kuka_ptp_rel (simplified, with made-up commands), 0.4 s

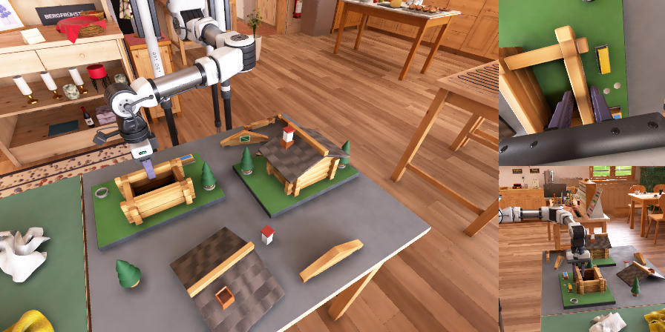R joints -19 88 94 93 92 86 7, 726 -248 883, 0 0 -100, -99 -16 0, 30. Torso joints 668. Base. Camera 1313 -154 1372, -69 26 -67, 35 94 0

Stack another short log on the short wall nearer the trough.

PTP_REL {A1 -0.52, A2 2.23, A3 -2.11, A4 0.78, A5 -2.31, A6 1.97, A7 -0.10}
